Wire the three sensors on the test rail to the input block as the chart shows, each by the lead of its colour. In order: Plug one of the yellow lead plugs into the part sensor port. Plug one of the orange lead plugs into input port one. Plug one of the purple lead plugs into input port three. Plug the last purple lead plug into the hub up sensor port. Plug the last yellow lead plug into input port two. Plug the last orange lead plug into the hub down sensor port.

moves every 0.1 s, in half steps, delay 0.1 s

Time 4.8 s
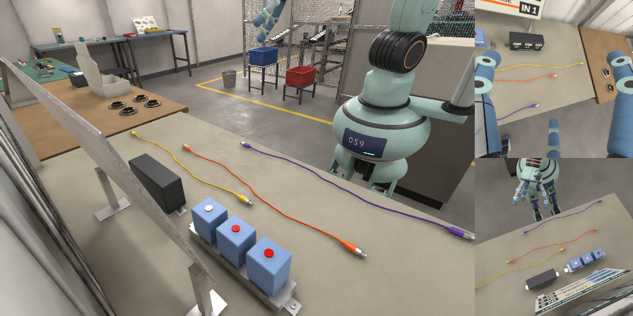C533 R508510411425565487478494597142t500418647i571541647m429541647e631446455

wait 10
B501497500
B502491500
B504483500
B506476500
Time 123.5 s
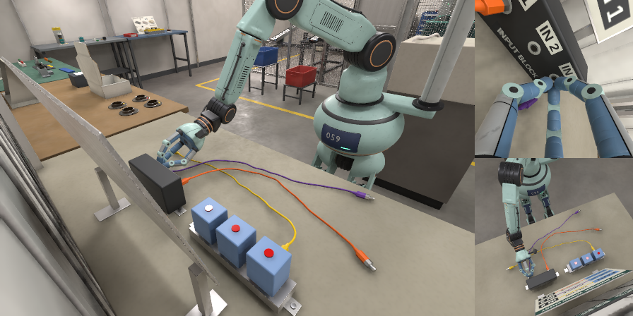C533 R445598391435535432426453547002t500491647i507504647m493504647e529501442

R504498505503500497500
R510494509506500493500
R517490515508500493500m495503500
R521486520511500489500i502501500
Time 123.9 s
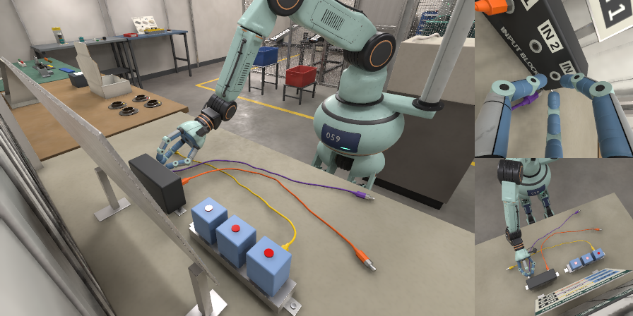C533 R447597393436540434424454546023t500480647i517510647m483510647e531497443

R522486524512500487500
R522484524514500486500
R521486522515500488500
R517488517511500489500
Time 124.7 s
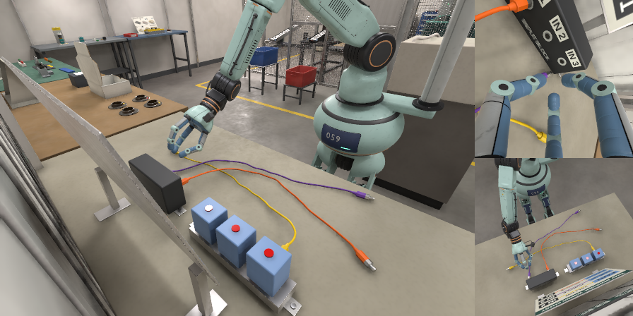C533 R454593400442556440419458540025t500480647i517510647m482510647e538485446

hold
R501504497499506498500
R503508497499512498500
R507514495500522500500
R509520495500532500500
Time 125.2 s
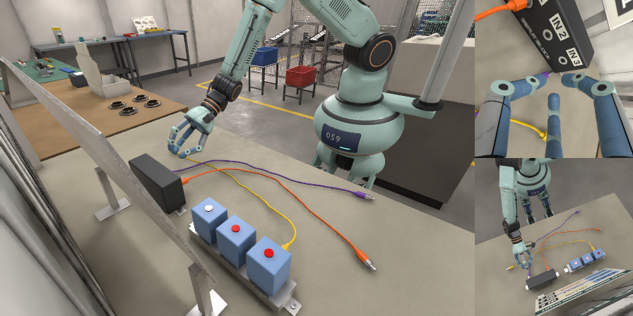C533 R454594400439556444421459545025t500480647i518510647m482510647e539485443

R509524495500536500500
R508522493500534500500
R507520495500528500500
R505512496500518500500
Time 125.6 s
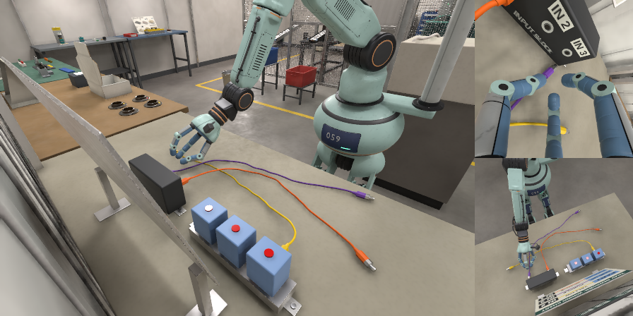C533 R456599399426556462435459565025t500480647i518510647m482510647e540487436

hold
R500502500
hold
R500500500
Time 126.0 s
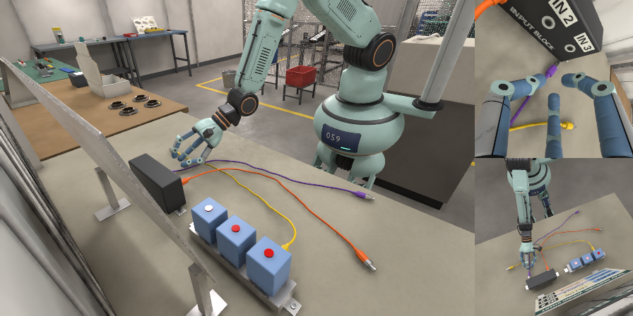C533 R456600399425556464438459567025t500480647i518510647m482510647e540487434

hold
R495502498
R487506494
R477510490
R471516486503500501500
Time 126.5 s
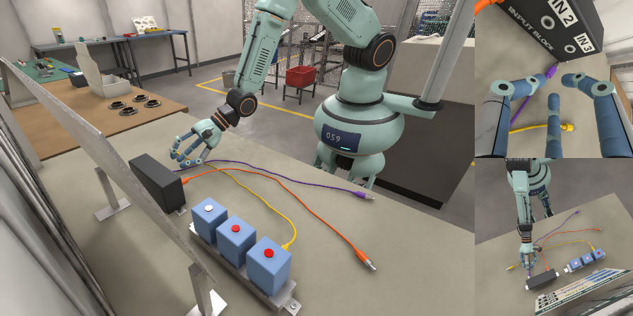C533 R454601398425556464438459567025t500480647i518510647m482510647e539489434

R471518486
R473520487
R481518490
R490518495
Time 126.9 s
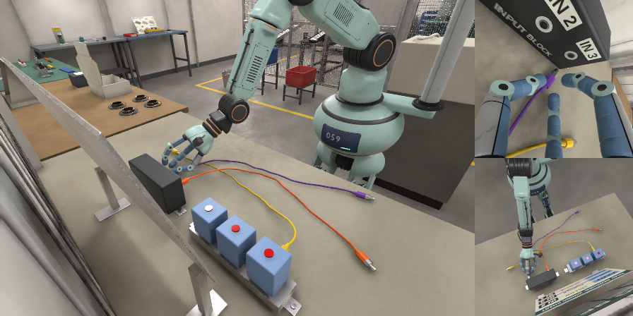C533 R448605395425556465438458566025t500480647i518510647m482510647e536495432

R495514498
R497512499t500504500i496497500m505497500
Rm504497500
R498510501t500501501i498499500m501498500
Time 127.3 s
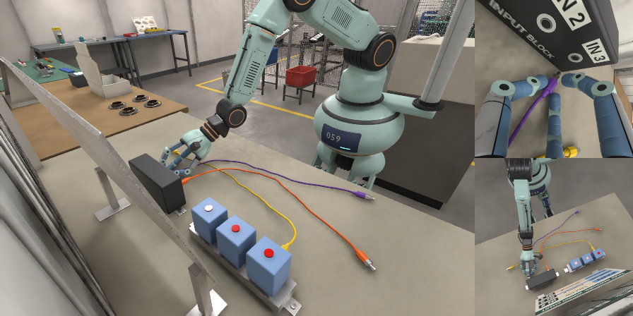C533 R447607394425556465438458566019t500484645i516509647m486510647e535497432

R498510501t500500499i496498498m503496498
Rt500502499i494497496m505495496
hold
Ri496498498m504494497
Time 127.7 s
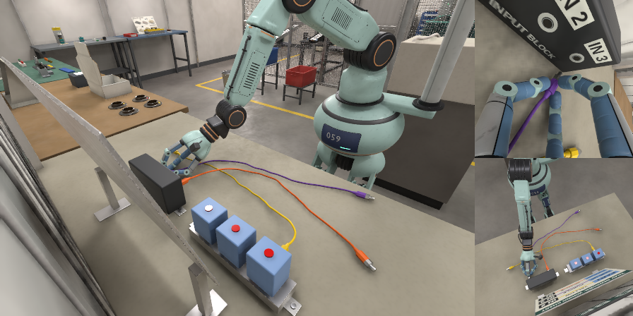C533 R447607394425556465438458566012t500486644i511506644m488510646e535497432

R501508502m504494498
hold
hold
hold
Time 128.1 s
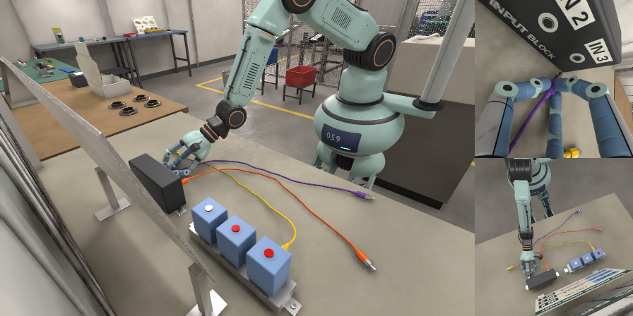C533 R447607394425555465438458566010t500487644i508505643m488510646e535497432

R499506503
R499504503
R501500502
R501496502
R500492500
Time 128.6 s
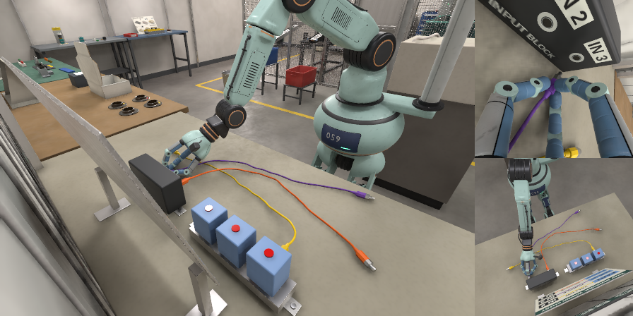C533 R447607394425556465438458566010t500485645i508505643m488509646e535497432

R500486500t500501500i502501502m501495499
R500482500i503501502m500496500
R500482500m500497499
R500480500
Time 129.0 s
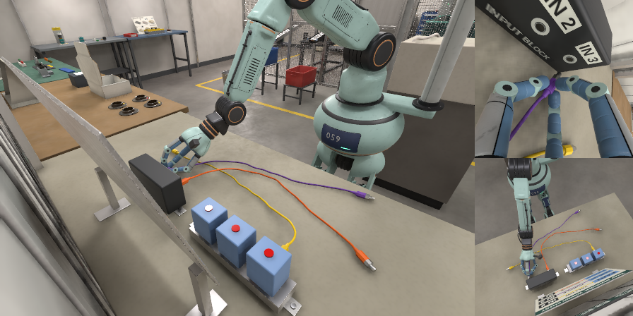C533 R447603394425556465438458566013t500484646i510506645m486508646e537494432

R500480500t500504499i499500500m503497499
R500484500
R500486500
hold
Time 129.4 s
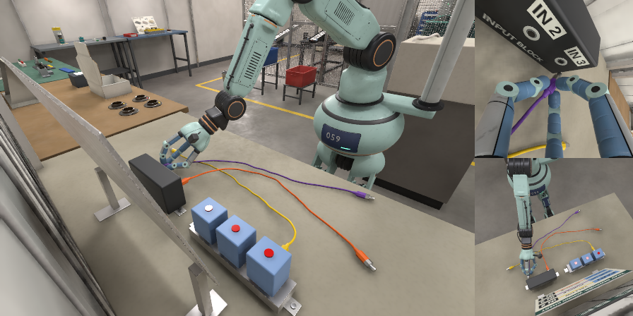C533 R447600394425556465438458566012t500485646i510506645m487509647e538491433

hold
R500500500
hold
R500500500500498500500
R503498503500494500500
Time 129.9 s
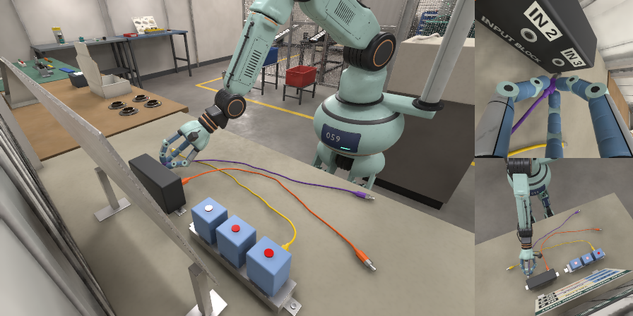C533 R447599394425556465438458566012t500485646i509506645m487509647e538491433

R505494509500488500500
R511490513498480501500
R515488516498472501500
R515486518498466501500
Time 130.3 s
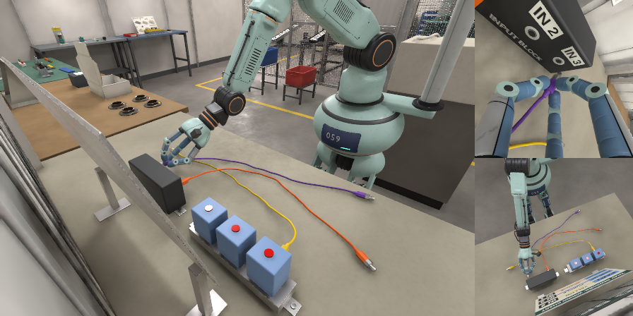C533 R449598396429555456431458559012t500485646i509506645m487509647e538489438

R517488517498462501500
R511494511498468501500
R503500501500476500500
R495504493500486500500m503497498
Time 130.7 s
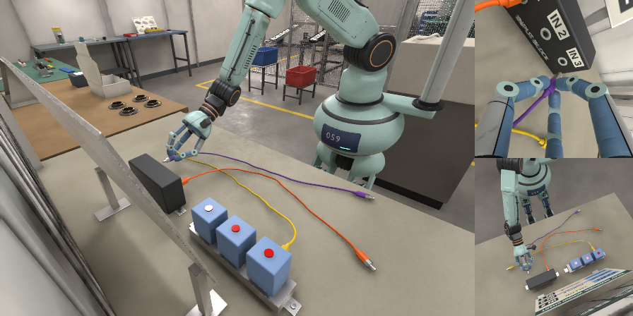C533 R452596398441554440419458541012t500485646i509506645m487509647e535489445

R489506489500494500500
R490508491
R493506492500498500500
hold
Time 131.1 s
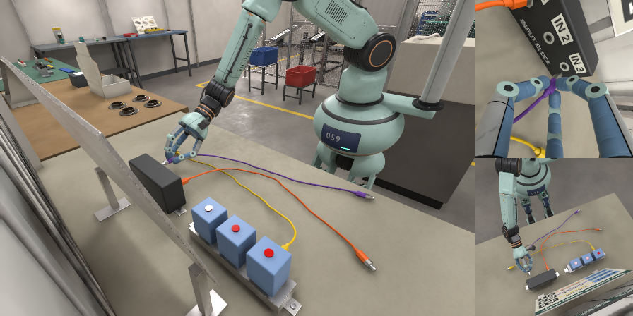C533 R450597396444555438417458538012t500485646i509506645m487509647e534491444

hold
hold
R497500497
R493500494
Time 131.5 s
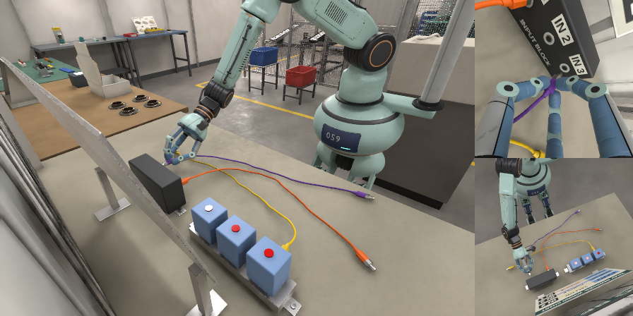C533 R450597395444555437417458537012t500485646i509506645m487509647e534491444

R490500491
R489500489
R491502488
R492500490
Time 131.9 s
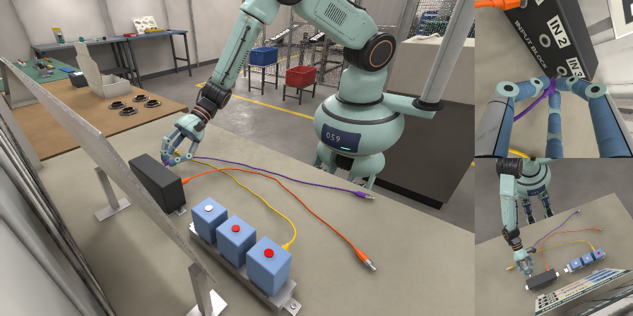C533 R448597393444555437417458537012t500485646i509506645m487509647e533493443

R493500494
R497500497
hold
hold
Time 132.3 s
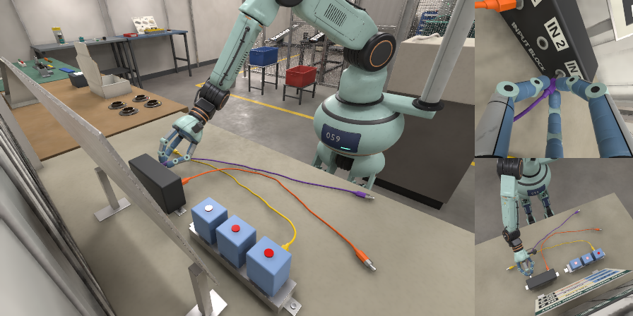C533 R447597392444555437417458537012t500485646i509506645m487509647e533493443

R497500499
R499500498496500501500t500505497i499499499m503496498
R500502500492500507500i498499499m504496498
R500502500487500511500t500506498i497498499m505495498
